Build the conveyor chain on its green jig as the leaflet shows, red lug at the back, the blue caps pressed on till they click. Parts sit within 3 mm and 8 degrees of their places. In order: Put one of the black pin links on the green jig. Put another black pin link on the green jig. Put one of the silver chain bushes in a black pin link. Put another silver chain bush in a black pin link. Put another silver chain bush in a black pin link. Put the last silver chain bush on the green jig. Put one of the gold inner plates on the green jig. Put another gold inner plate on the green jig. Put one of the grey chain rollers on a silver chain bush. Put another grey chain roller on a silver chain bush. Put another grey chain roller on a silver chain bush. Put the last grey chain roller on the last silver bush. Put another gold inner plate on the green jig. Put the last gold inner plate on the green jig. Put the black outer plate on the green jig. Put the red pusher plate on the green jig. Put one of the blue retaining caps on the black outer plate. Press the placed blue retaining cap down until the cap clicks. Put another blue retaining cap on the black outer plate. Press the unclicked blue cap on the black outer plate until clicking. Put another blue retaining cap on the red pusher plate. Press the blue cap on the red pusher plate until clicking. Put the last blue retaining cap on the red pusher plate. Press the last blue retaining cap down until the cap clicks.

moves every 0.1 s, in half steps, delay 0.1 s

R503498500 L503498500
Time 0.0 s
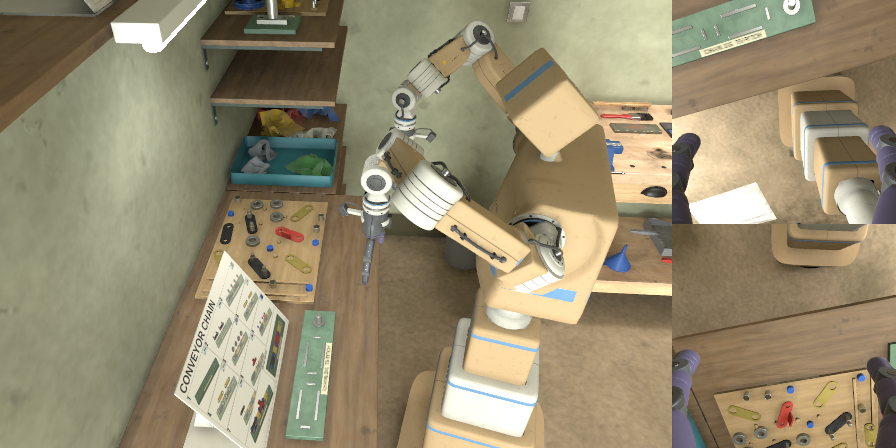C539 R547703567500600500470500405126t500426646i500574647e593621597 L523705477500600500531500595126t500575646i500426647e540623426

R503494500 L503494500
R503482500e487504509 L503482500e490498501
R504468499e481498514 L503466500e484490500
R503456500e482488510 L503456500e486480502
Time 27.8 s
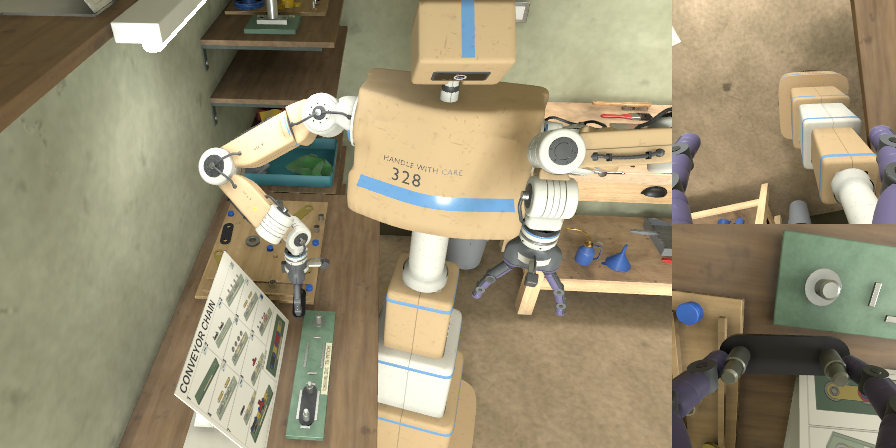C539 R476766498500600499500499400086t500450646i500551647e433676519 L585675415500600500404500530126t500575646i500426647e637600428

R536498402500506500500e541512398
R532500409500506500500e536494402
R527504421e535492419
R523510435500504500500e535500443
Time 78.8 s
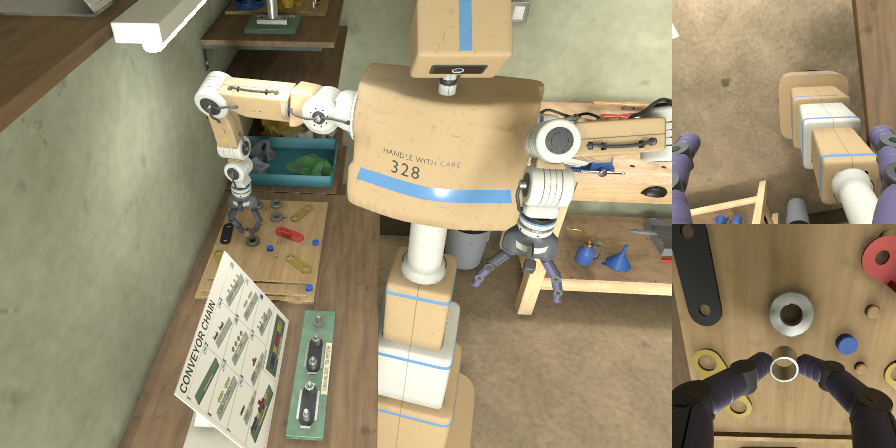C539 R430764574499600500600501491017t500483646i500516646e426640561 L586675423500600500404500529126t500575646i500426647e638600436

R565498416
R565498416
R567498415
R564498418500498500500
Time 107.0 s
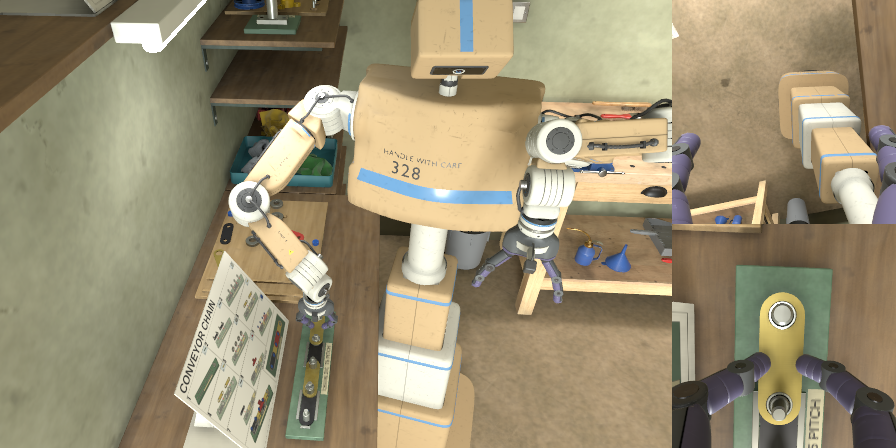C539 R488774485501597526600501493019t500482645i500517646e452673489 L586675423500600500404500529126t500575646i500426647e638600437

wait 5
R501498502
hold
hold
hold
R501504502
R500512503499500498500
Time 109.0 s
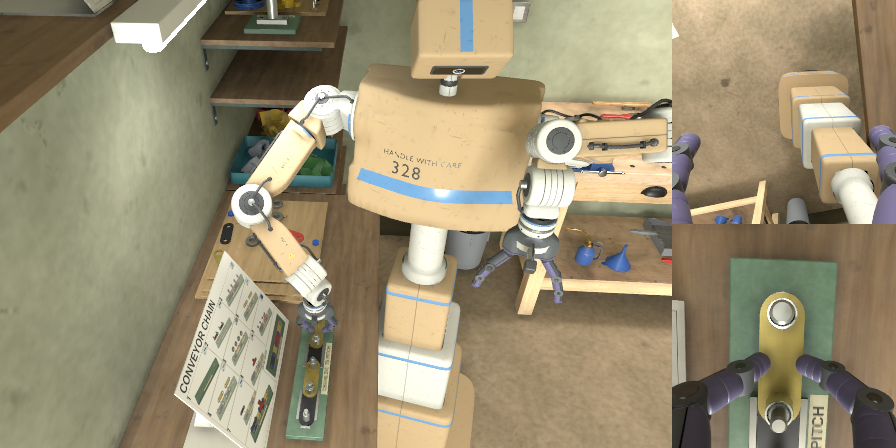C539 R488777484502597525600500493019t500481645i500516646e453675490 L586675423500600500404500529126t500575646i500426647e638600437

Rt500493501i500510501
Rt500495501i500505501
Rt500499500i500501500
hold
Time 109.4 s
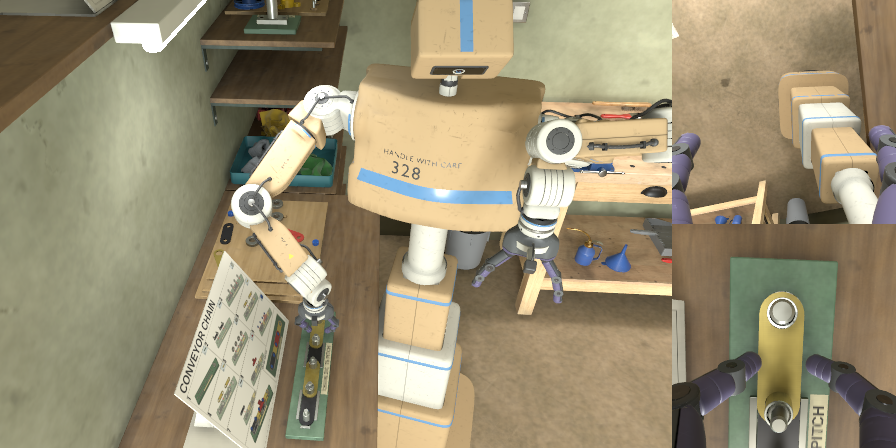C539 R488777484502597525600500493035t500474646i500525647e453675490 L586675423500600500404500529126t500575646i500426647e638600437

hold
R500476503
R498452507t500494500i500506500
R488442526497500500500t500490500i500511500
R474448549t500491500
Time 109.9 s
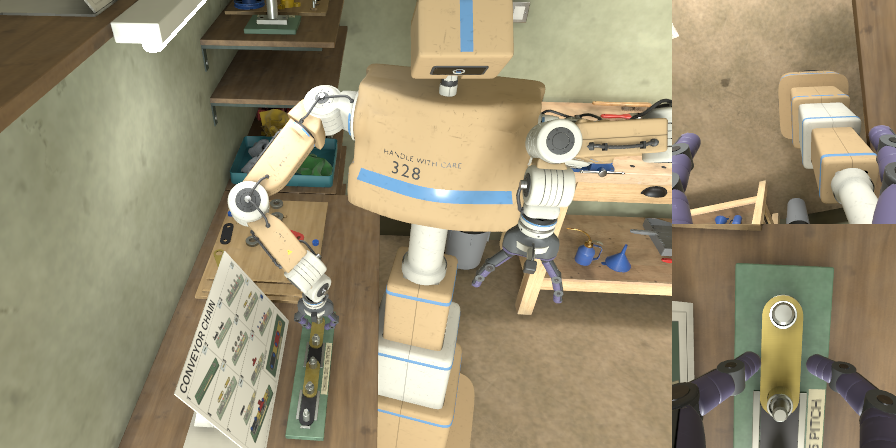C539 R488772485502597525600500493037t500473646i500526647e451673490 L586675423500600500404500529126t500575646i500426647e638600437

R460466572496502501500
R452484587494502500500t500498500
R448494593494500500500e442482580
R448496593496500501500
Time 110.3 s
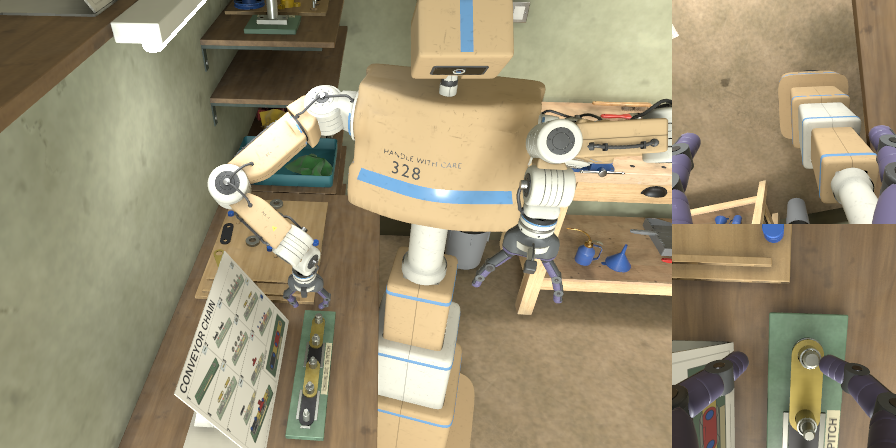C539 R478765501502598521600500492055t500464646i500536647e435667507 L586675423500600500404500529126t500575646i500426647e638600437

R448498593493500501500
R451498590493500501500
R450496592493500501500
R448496593494500500500
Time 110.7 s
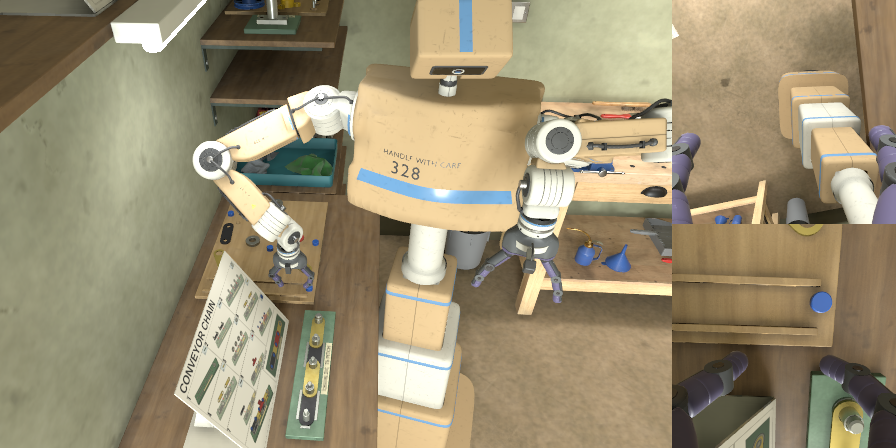C539 R467765520501599516600500492056t500464646i500536647e426661530 L586675423500600500404500529126t500575646i500426647e638600437

R450498592494500500500
R450498592493500501500
R450496589493500501500
R450496592492500499500
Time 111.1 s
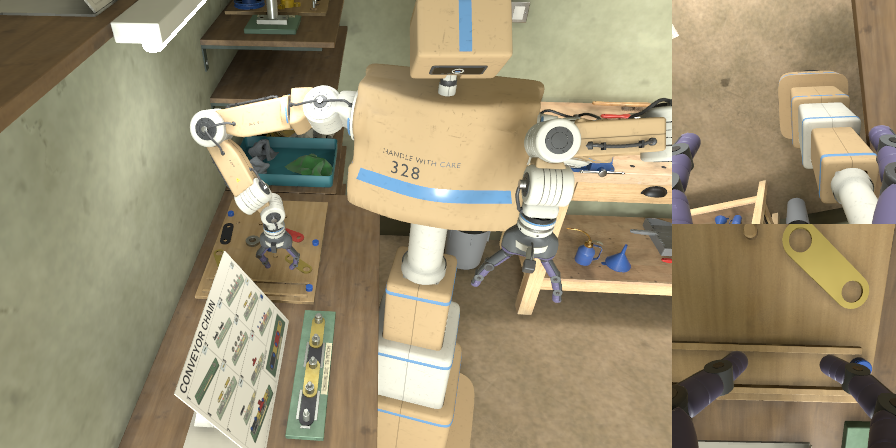C539 R457765538501599512600500492056t500464646i500536647e424653548 L586675423500600500404500529126t500575646i500426647e638600437

R450498592492500499500
R450496589491500502500
R450496592491500502500
R450496589493500501500e502482509 Le497498500
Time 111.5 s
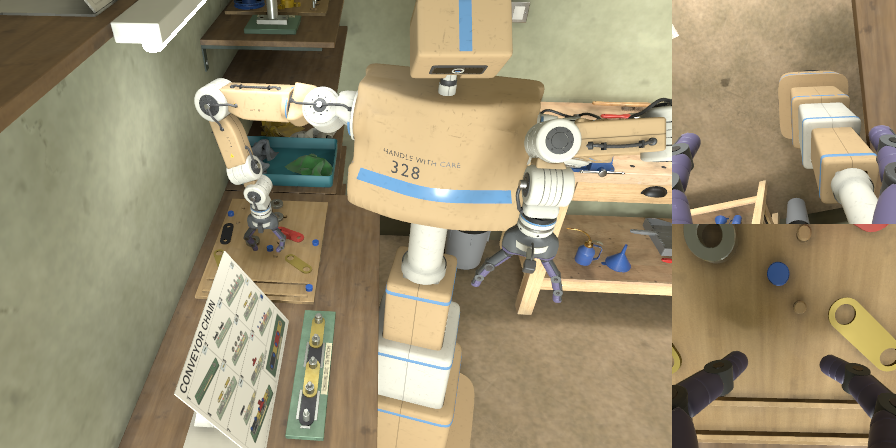C539 R445765558500600507600500492056t500464646i500536647e426642562 L586675423500600500404500529126t500575646i500426647e638600437

R450500589493498501500e496500495
R453504586493500501500e499518493
R466514564493500501500
R479518543
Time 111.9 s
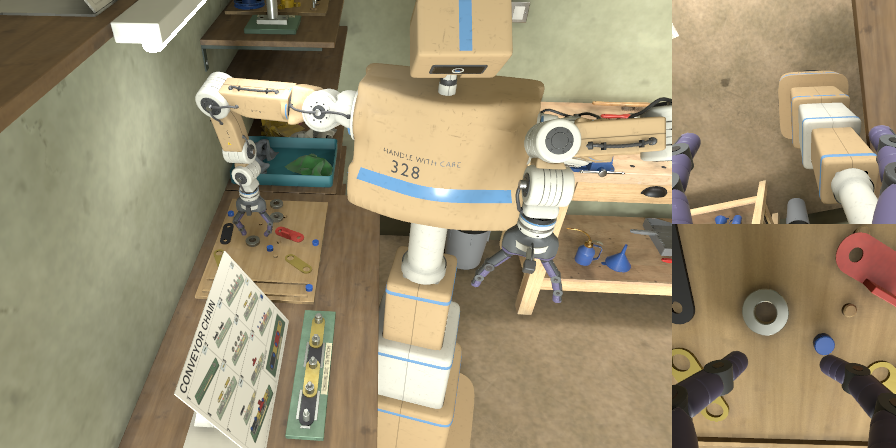C539 R434766577500600502600500492056t500464646i500536647e426641562 L586675423500600500404500529126t500575646i500426647e638600437

R492512521498500501500
R500502506
hold
hold
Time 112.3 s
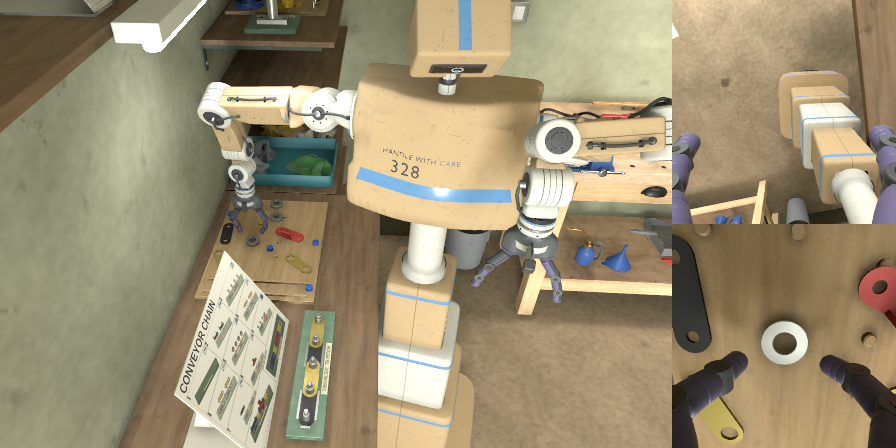C539 R430769582500600500600500492056t500464646i500536647e426647561 L586675423500600500404500529126t500575646i500426647e638600436

hold
hold
hold
R503498500
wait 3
R504512502
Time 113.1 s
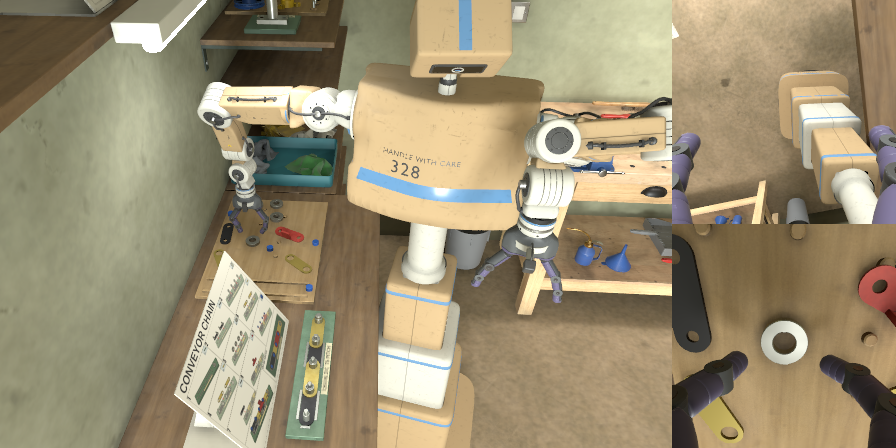C539 R430769582500600500600500492056t500464646i500536647e426647561 L586675423500600500404500529126t500575646i500426647e638600436

R504526502
R503534503e506538500
R503536503t500505500i500495500
R503530503
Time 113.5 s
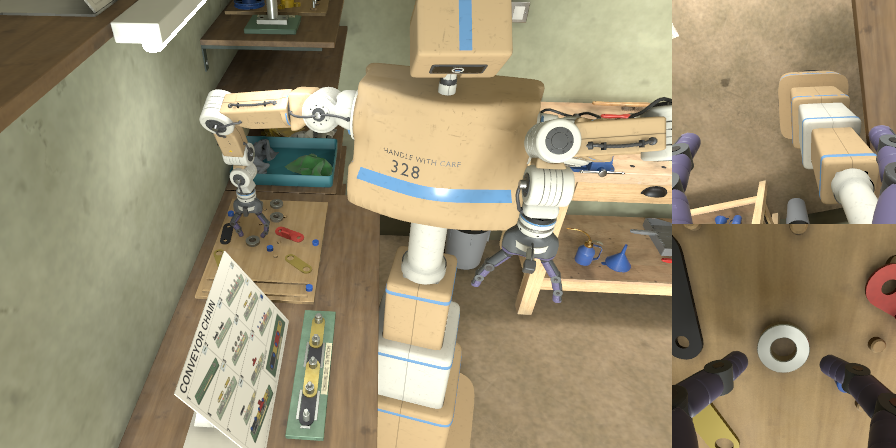C539 R431775582500600500600500492056t500464646i500536647e427655561 L586675423500600500404500529126t500575646i500426647e638600437

R502520499t500505500i500495500
Rt500505500i500495500
Rt500501500i500495500
Rt500506499i500490498
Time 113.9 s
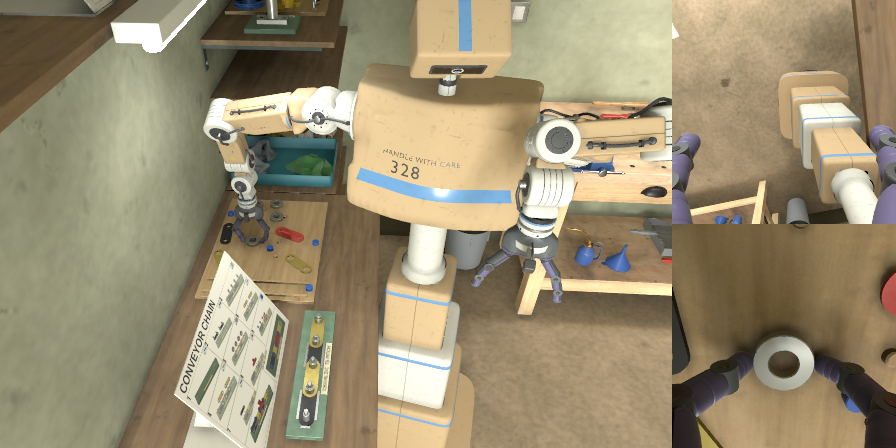C539 R431779582500600500600500492046t500469646i500531647e428658560 L586675423500600500404500529126t500575646i500426647e638600437

Rt500513497i500481495
Rt500519494i500474491
hold
Rt500519494i500473491
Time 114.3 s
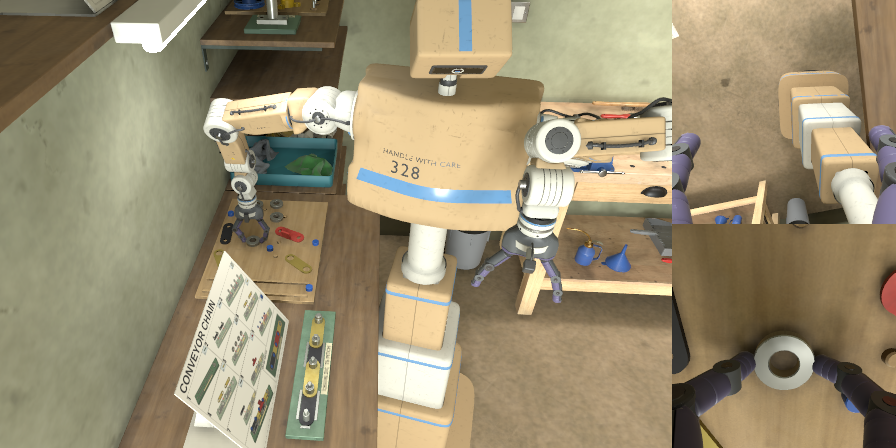C539 R431779582500600500600500492042t500471646i500529646e428658560 L586675423500600500404500529126t500575646i500426647e638600437

hold
Rt500518495
hold
R501494502
R503476500
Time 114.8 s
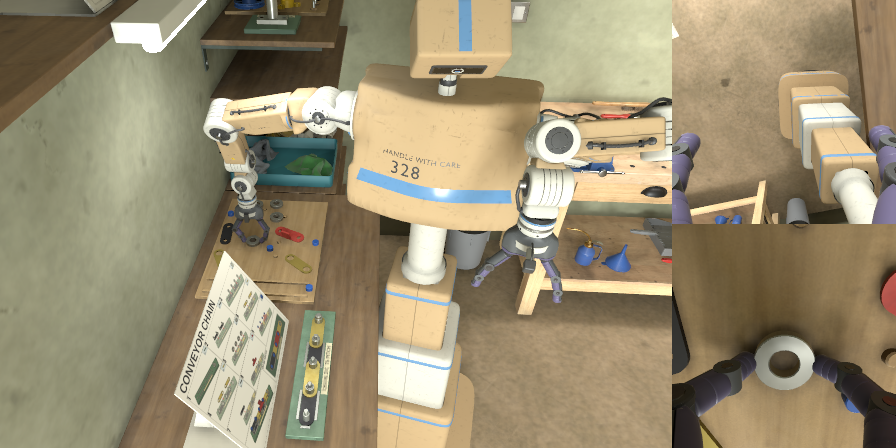C539 R431779582500600500600500492042t500471646i500529646e428657560 L586675423500600500404500529126t500575646i500426647e638600437

R506454498
R519438476
R536434447
R549452425
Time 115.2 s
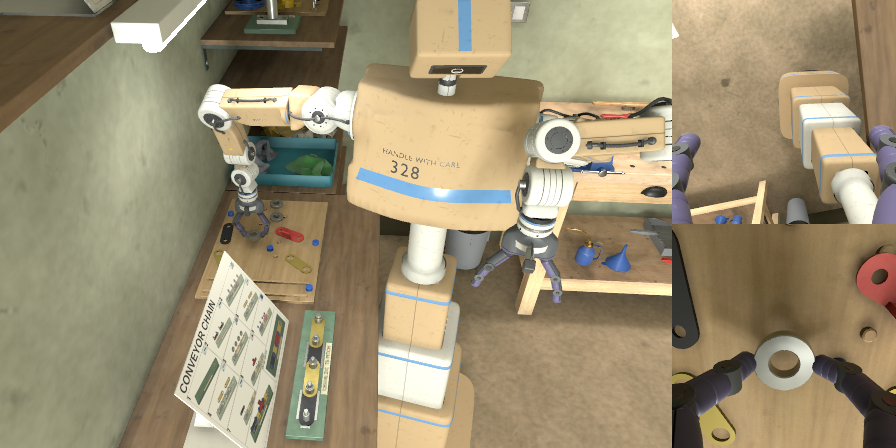C539 R434767576499600501600501492042t500471646i500529646e426644561 L586675423500600500404500529126t500575646i500426647e638600437

R560480413499500498500
R561494409
R562496406
R560498408
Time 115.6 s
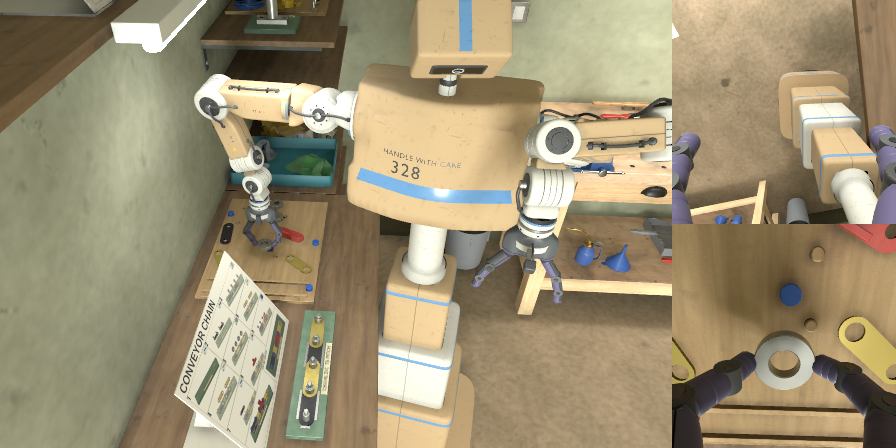C539 R447765557500600500600500492042t500471646i500529646e426642560 L586675423500600500404500529126t500575646i500426647e638600437

R563498405
R563498408
R563498405
R560498405
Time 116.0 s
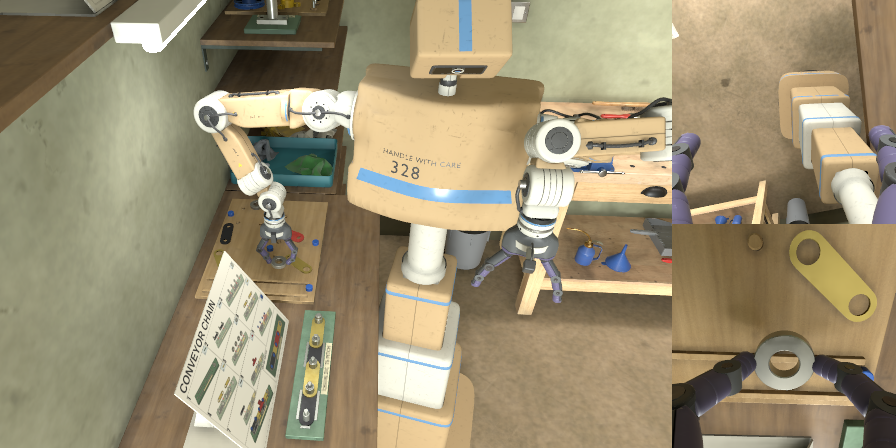C539 R460765536500600500600500492042t500471646i500529646e425652554 L586675423500600500404500529126t500575646i500426647e638600437

R559496403
R552496401
R545498400e520564392
R536498399
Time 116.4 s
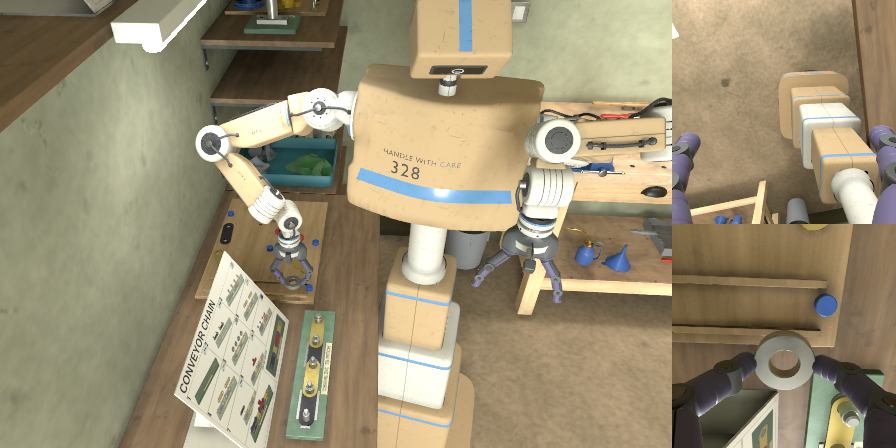C539 R470765516500600499600500492042t500471646i500529646e427664542 L586675423500600500404500529126t500575646i500426647e638600437

R531498396
R527498394
R521498394
R520496392
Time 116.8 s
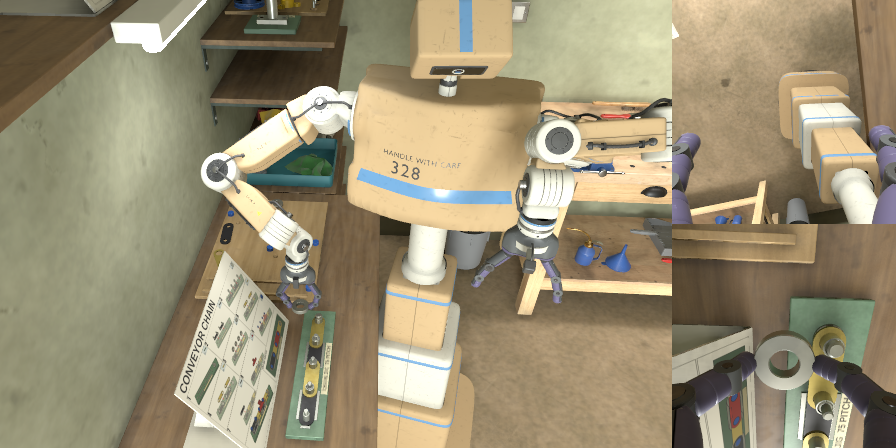C539 R477765490500600500600500492042t500471646i500529646e435674516 L586675423500600500404500529126t500575646i500426647e638600437

R519496391
R519496391
R518496394
R518496396
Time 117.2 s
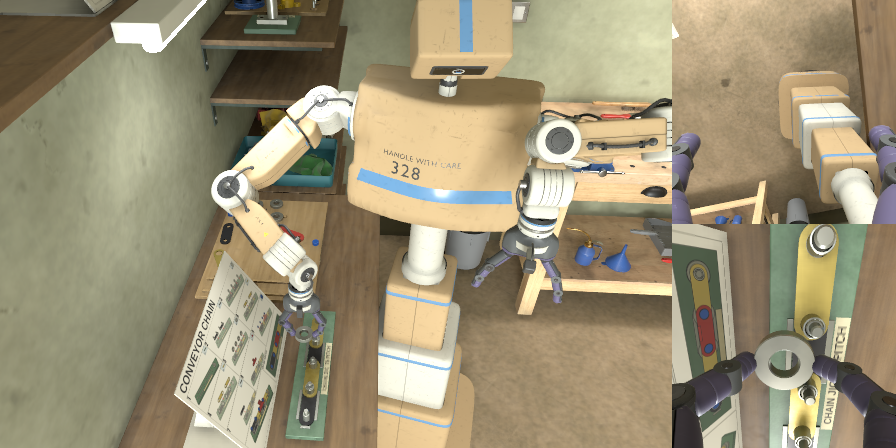C539 R480765466500600501600500492042t500471646i500529646e445675499 L586675423500600500404500529126t500575646i500426647e638600437

R517496400
R513496414
R512498426
R510500441
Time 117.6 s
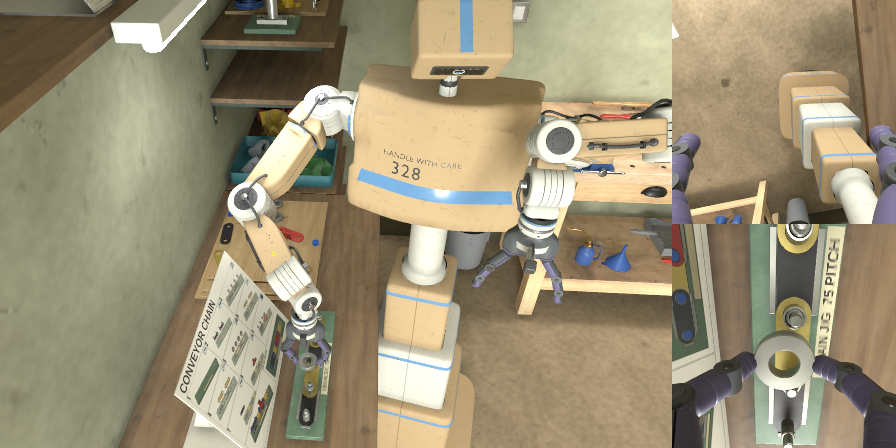C539 R483765446501600501600500492042t500471646i500529646e457674486 L586675423500600500404500529126t500575646i500426647e638600437

R507502457
R505504469
R503504482
R502500496498498501500
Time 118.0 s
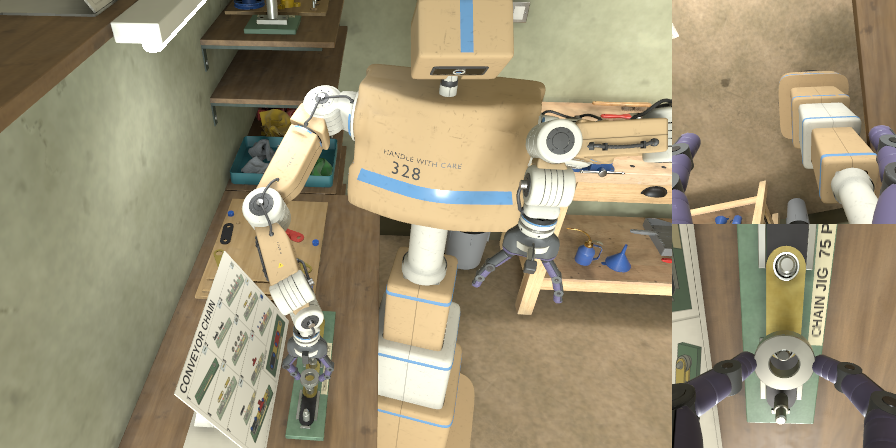C539 R484767438500600501600500492042t500471646i500529646e464673481 L586675423500600500404500529126t500575646i500426647e638600437

R501498502
hold
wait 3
R500496506
hold
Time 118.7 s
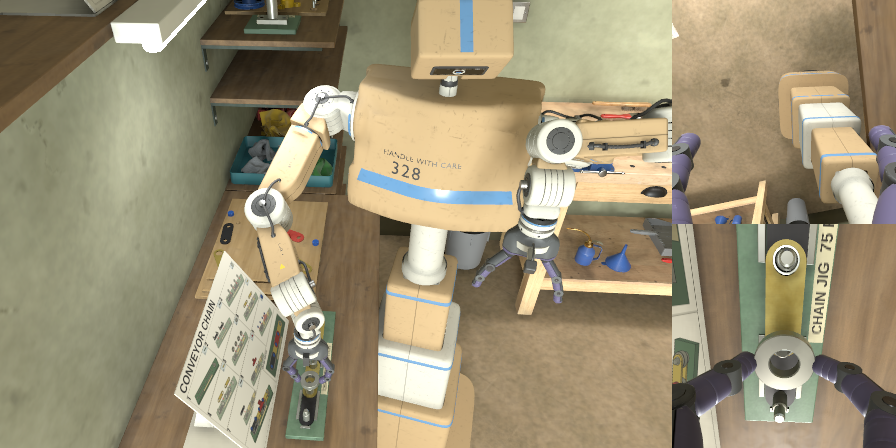C539 R484767438500600500600500493042t500471646i500529646e464673481 L586675423500600500404500529126t500575646i500426647e638600437

hold
hold
R500508503
R498518501
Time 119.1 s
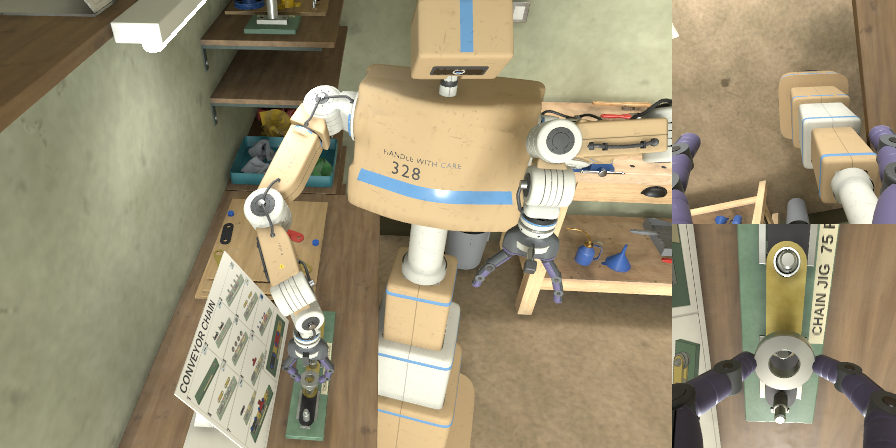C539 R484767438500600500600500493042t500471646i500529646e464673481 L586675423500600500404500529126t500575646i500426647e638600437

R500518503
R500516503
R500510503
R500508503
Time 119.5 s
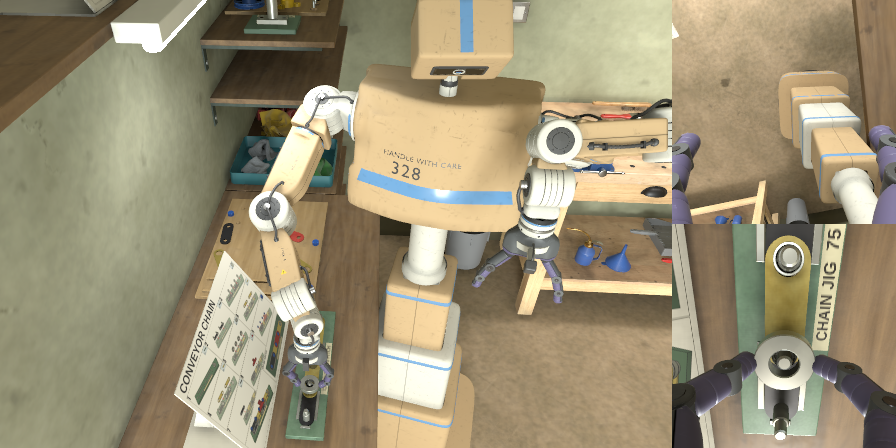C539 R484773438500600500600500493042t500471646i500529646e466675481 L586675423500600500404500529126t500575646i500426647e638600437

R500510503
R501512504
R501512504
R501508502
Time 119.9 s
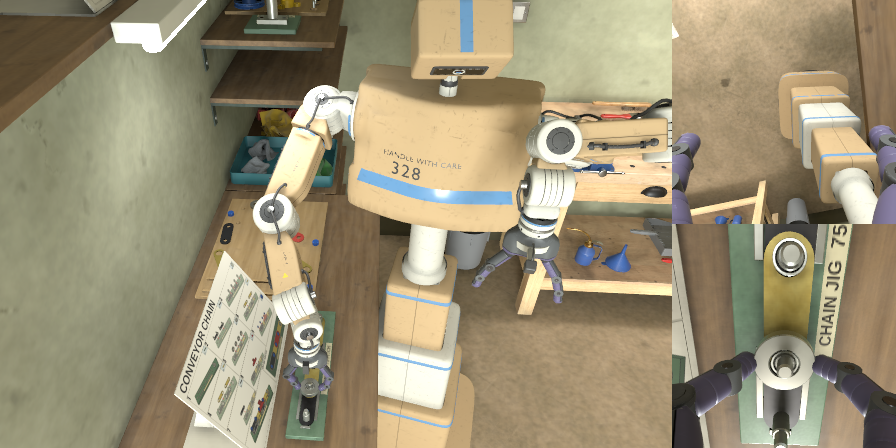C539 R484776438500600500600500493042t500471646i500529646e469677481 L586675423500600500404500529126t500575646i500426647e638600437

R500502503
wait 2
Rt500509498i500486497
Rt500499500i500499500
Rt500498500i500502500
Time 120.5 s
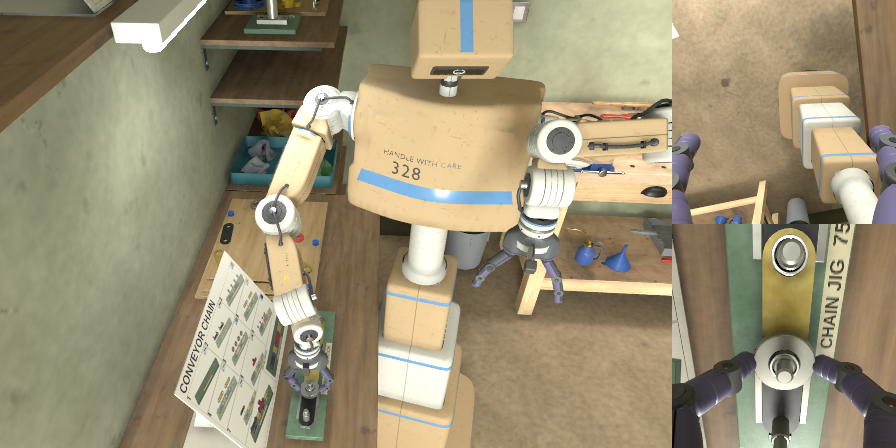C539 R484777438500600500600500493042t500471646i500530646e469677481 L586675423500600500404500529126t500575646i500426647e638600437

Rt500496500i500504500
Rt500496500i500504500
Rt500497500
Rt500498500
